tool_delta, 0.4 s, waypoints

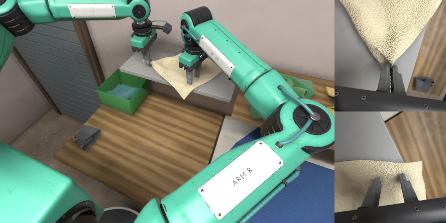R 95 426 540, 6 100 6, -67 9 -74, 36. L -81 411 634, 5 100 8, -41 9 -91, 3. Base. Camera 808, -1 75 66, 100 1 0

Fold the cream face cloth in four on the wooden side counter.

R500499503 L500500500500500500498 B500500500
